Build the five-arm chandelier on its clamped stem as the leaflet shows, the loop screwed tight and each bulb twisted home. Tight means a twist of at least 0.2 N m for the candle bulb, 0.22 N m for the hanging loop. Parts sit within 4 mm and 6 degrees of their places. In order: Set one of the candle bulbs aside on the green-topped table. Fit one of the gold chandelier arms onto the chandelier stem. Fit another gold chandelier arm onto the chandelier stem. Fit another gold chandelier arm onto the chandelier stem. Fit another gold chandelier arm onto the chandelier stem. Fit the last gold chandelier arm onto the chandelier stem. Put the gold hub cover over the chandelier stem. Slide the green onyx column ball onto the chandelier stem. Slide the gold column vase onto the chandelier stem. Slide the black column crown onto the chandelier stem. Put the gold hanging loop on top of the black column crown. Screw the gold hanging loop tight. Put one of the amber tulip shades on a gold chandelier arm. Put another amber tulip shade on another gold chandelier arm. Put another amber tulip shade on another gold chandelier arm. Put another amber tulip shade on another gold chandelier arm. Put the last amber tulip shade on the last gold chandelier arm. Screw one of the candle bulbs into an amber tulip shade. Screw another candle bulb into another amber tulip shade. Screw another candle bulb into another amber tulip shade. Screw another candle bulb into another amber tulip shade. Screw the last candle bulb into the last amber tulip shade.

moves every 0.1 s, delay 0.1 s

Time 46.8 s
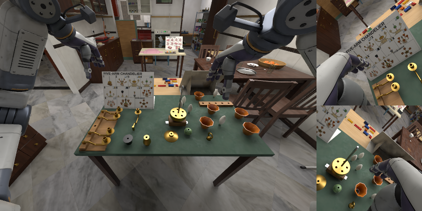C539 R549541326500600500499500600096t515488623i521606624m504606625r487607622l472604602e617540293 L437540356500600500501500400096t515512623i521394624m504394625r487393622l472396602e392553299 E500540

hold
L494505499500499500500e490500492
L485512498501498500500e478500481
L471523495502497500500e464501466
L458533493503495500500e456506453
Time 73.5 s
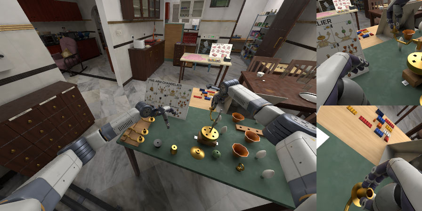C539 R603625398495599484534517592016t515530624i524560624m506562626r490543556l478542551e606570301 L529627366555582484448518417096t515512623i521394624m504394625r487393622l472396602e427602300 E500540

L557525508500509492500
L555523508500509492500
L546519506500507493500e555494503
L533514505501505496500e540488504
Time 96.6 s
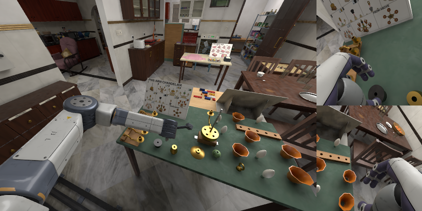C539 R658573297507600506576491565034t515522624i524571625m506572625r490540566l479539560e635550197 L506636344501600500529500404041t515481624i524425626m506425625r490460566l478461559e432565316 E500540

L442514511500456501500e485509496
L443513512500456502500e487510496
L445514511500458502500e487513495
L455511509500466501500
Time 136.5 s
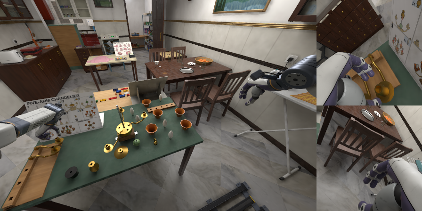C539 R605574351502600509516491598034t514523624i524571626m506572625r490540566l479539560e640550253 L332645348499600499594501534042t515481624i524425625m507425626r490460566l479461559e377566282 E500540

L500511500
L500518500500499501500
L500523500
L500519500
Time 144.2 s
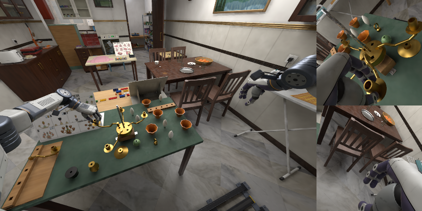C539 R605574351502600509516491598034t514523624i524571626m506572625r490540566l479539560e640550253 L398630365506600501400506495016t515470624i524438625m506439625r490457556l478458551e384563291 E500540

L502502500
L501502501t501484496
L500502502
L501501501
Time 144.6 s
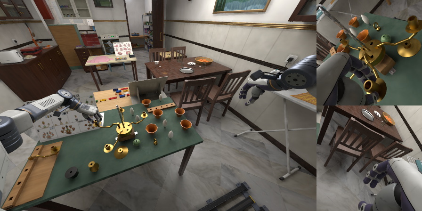C539 R605574351502600509516491598034t514523624i524571626m506572625r490540566l479539560e640550253 L398631366506600501400506494016t515470624i524438625m506439625r490457556l478458551e384563292 E500540

L502501499
L501501499
L500502500
hold
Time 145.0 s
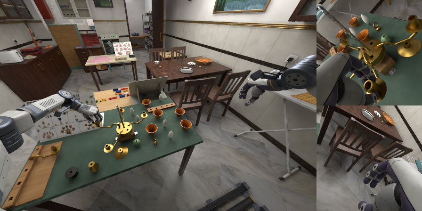C539 R605574351502600509516491598034t514523624i524571626m506572625r490540566l479539560e640550253 L398631366506600501400506494016t515470624i524438625m506439625r490457556l478458551e384563291 E500540

hold
hold
L499498498500501500500t500484495m500508497
L498497496500502500500
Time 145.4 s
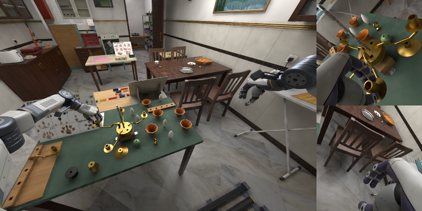C539 R605574351502600509516491598034t514523624i524571626m506572625r490540566l479539560e640550253 L398632365506600501400506495016t515470624i524439625m506439625r490457556l478458551e384564291 E500540

L498497496500502500500
L499498497500502500500
L500501499
L501504500
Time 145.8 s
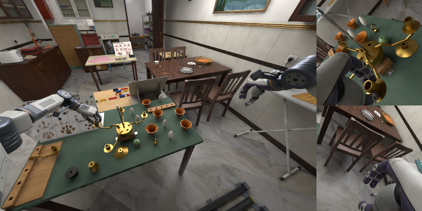C539 R605574351502600509516491598034t514523624i524571626m506572625r490540566l479539560e640550253 L398631364506600501400506498016t514470624i524439625m506439626r490457556l478458551e384563291 E500540

L500503500
L499501499
L500500498
L501500498
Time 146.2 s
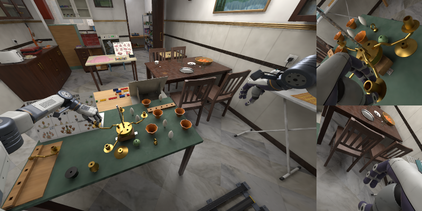C539 R605574351502600509516491598034t514523624i524571626m506572625r490540566l479539560e640550253 L398632364506600501400506498016t514470624i524439625m506439626r490457556l478458551e384564291 E500540

L502500500
hold
L501500502
L500500502
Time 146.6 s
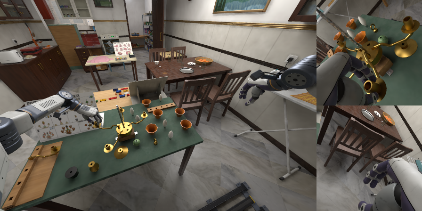C539 R605574351502600509516491598034t514523624i524571626m506572625r490540566l479539560e640550253 L398632364506600501400506498016t514470624i524439625m506439626r490457556l478458551e384564291 E500540

L499500501
L498500500
L498500499
L499500498
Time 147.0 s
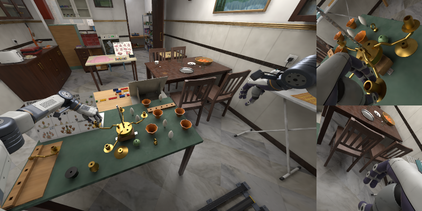C539 R605574351502600509516491598034t514523624i524571626m506572625r490540566l479539560e640550253 L398632364506600501400506498016t514470624i524439625m506439626r490457556l478458551e384564291 E500540

L500501499
L502501500
L502502501
hold
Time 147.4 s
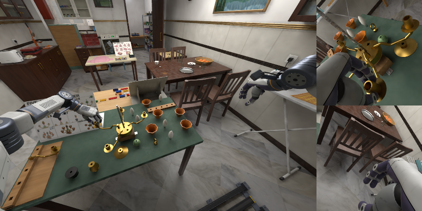C539 R605574351502600509516491598034t514523624i524571626m506572625r490540566l479539560e640550253 L398633364506600501400506498016t514470624i524439625m506439626r490457556l478458551e384564291 E500540

L500501500
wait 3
L499498501
L498497502
L498496503
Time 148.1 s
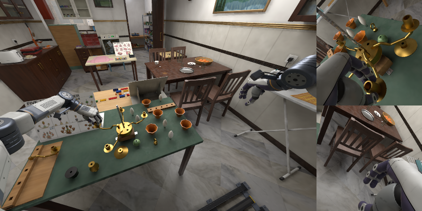C539 R605574351502600509516491598034t514523624i524571626m506572625r490540566l479539560e640550253 L398633364506600501400506498016t514470624i524439625m506439626r490457556l478458551e385564291 E500540

L498497503
L499500503
L500504502
hold
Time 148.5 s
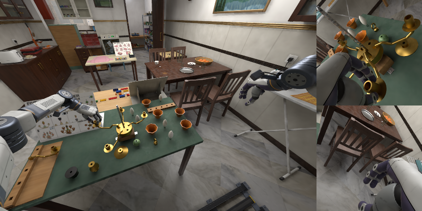C539 R605574351502600509516491598034t514523624i524571626m506572625r490540566l479539560e640550253 L397632365506600501400506498016t513470624i524439625m506439626r490457556l478458551e386565293 E500540

L500501499
L500500498
L501500498
L502500499
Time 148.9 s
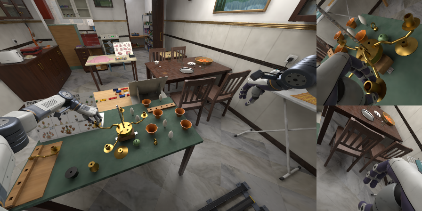C539 R605574351502600509516491598034t514523624i524571626m506572625r490540566l479539560e640550253 L397633365506600501400506498016t513470624i524439625m506439626r490457556l478458551e385565292 E500540

L502500501
L501500502
L500500503
L498500502
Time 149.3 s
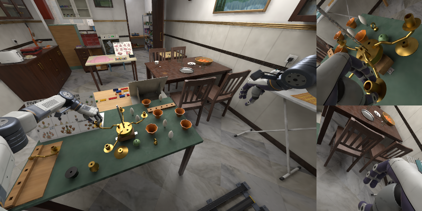C539 R605574351502600509516491598034t514523624i524571626m506572625r490540566l479539560e640550253 L398633365506600501400506498016t514470624i524439625m506439626r490457556l478458551e386565292 E500540

L497500500
L497500498
L497500497
L498501498
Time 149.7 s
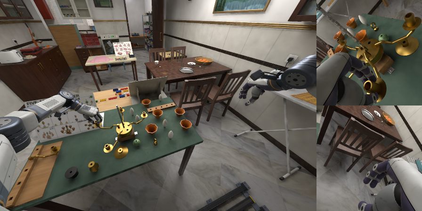C539 R605574351502600509516491598034t514523624i524571626m506572625r490540566l479539560e640550253 L397633365506600501400506498016t514470624i524439625m506439626r490457556l478458551e386566293 E500540

L499501500
L500501500
L500501500
hold
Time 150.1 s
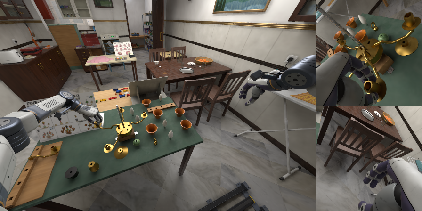C539 R605574351502600509516491598034t514523624i524571626m506572625r490540566l479539560e640550253 L398634365506600501400506498016t514470624i524439625m506439626r490457556l478458551e386566293 E500540

hold
hold
L500500500500500501500
L501499500500500502500
L502498499500500504500
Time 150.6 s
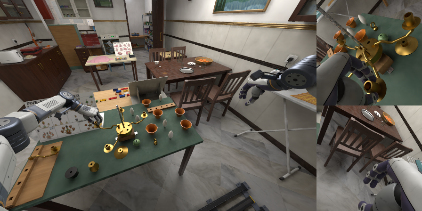C539 R605574351502600509516491598034t514523624i524571626m506572625r490540566l479539560e640550253 L398634365505600501400505498016t514470624i524439625m506439626r490457556l478458551e386565293 E500540

L503497499500500505500
L502500499e497493498
L500504500
L499507500500501501500
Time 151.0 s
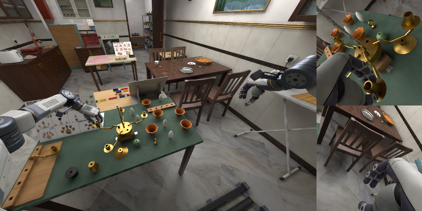C539 R605574351502600509516491598034t514523624i524571626m506572625r490540566l479539560e640550253 L398633365500600501400500498016t514470624i524439625m506439626r490457556l478458551e385563292 E500540

L500508500
L499507500500500500500
L499506500
L499505500
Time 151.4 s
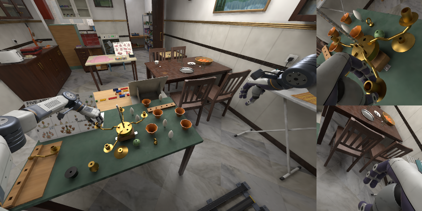C539 R605574351502600509516491598034t514523624i524571626m506572625r490540566l479539560e640550253 L398636365500600501400500498016t514470624i524439625m506439626r490457556l478458551e386565293 E500540

hold
L500501500
hold
Lt502484495i498509497m500509496
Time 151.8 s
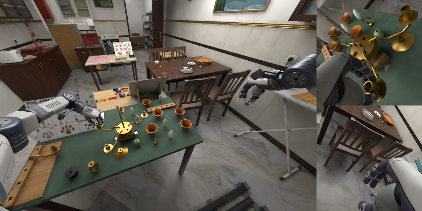C539 R605574351502600509516491598034t514523624i524571626m506572625r490540566l479539560e640550253 L398638365500600501400500498016t514470624i524439625m506439626r490457556l478458551e386565293 E500540

hold
L499500500t502488497i499507498m500507497
Lt500496499i500502499m500502499
Lt500501500i500499500m500499500
Lt500503500i500497500m500497500
Lt500505500i500495500m500495500
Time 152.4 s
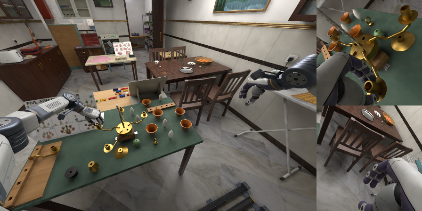C539 R605574351502600509516491598034t514523624i524571626m506572625r490540566l479539560e640550253 L398638365500600501400500498019t514471624i524437625m506437626r490457556l478458551e386565293 E500540

Lt501507500i500491500m500490500r500502503l500501504
Lt501505500i500494500m500492500r500501503l500501503
Lt501502500m500496500r500502506l501502505
Lr500500504l500500503
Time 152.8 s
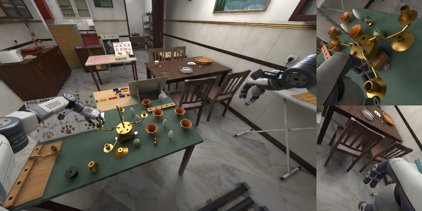C539 R605574351502600509516491598034t514523624i524571626m506572625r490540566l479539560e640550253 L398638365500600501400500498034t515478624i524429625m506428626r490459560l478460554e386565293 E500540

Lr500500504l500500503
Lm500501500r500500502l500500502
Lr500500502
Lr500500502l501500501
L500499500l501500501
L500494500r500501501
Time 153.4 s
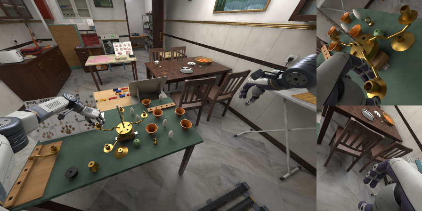C539 R605574351502600509516491598034t514523624i524571626m506572625r490540566l479539560e640550253 L398637365500600501400500498034t515478624i524429625m506429626r490459565l479460558e386565293 E500540

L500487500500499500500t500504500i500496501m500496500r500501501l500501501
L497477498500494500500
L492469495500487500500i500497500
L484472491500473500500e468477463
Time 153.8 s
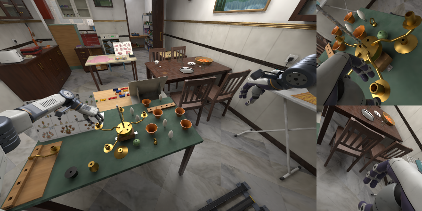C539 R605574351502600509516491598034t514523624i524571626m506572625r490540566l479539560e640550253 L397630365500600501400500492040t515481624i524426626m506425626r490460566l478461559e383562290 E500540

L477480488500460499500
L473486485500454499500
L474489485501454499500
L475494486501455499500
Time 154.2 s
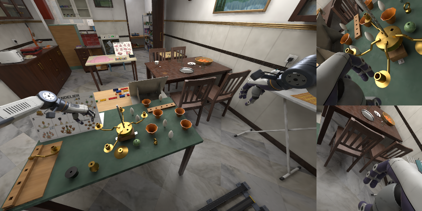C539 R605574351502600509516491598034t514523624i524571626m506572625r490540566l479539560e640550253 L388623360499600500420500440041t515481624i524425625m506425626r490460566l478461559e370555272 E500540

L476498487500456499500
L478503488500459499500
L480507489500462499500e494497475
L480510489500463500500
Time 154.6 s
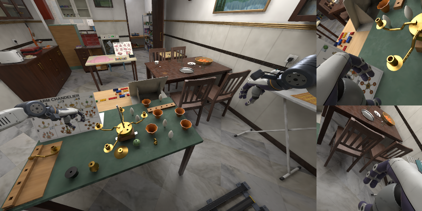C539 R605574351502600509516491598034t514523624i524571626m506572625r490540566l479539560e640550253 L378623354500600501470501405041t515481624i524425625m506425626r490460566l478461559e363553254 E500540

L480511490500463500500
L480512489500463500500
L479512489501462500500e499506495
L476513488501457500500e500506500
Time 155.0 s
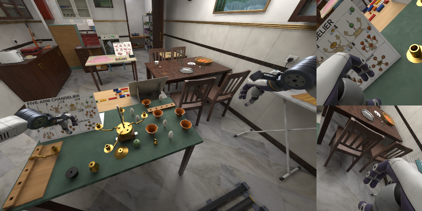C539 R605574351502600509516491598034t514523624i524571626m506572625r490540566l479539560e640550253 L368628349500600501530501405041t515481624i524425625m506425626r490460566l478461559e361554247 E500540

Re501503501 L474514487500454500500e501505507
L473515487500453500500
L473516487500452501500
L473516487500452501500
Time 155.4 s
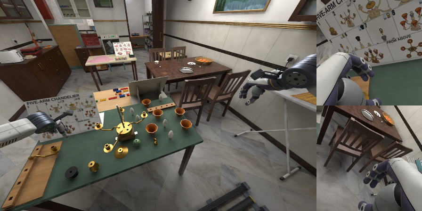C539 R605574351502600509516491598034t514523624i524571626m506572625r490540566l479539560e640550253 L357634343499600502583502444041t515481624i524425625m506425626r490460566l478461559e362555252 E500540

L474516486499452500500
L474516486499452500500
L473516486499452500500e512505533
L473516486499452500500e514508533
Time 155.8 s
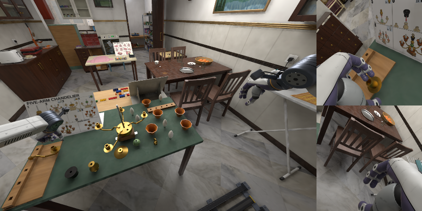C539 R605574351502600509516491598034t514523624i524571626m506572625r490540566l479539560e640550253 L346640337498600501600502509041t515481624i524425625m506425626r490460566l478461559e366558263 E500540

L476513488499457500500e514510529
L483511490499466500500e513509525
L490507494499479500500
L496503497
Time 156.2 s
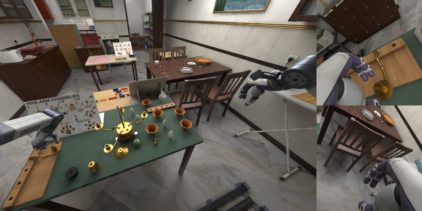C539 R605574351502600509516491598034t514523624i524571626m506572625r490540566l479539560e640550253 L338646333498600499583502556041t515481624i524425625m506425626r490460566l478461559e371562273 E500540

L499500499500498500500
hold
hold
L500505500
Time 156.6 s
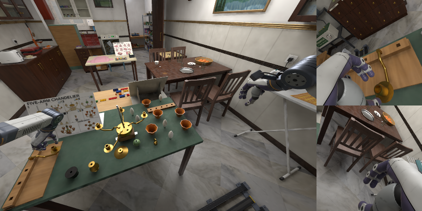C539 R605574351502600509516491598034t514523624i524571626m506572625r490540566l479539560e640550253 L338646333498600499582502558041t515481624i524425625m506425626r490460566l478461559e371562274 E500540

L499512500
L499519499500500501500
L499522499
L499519499
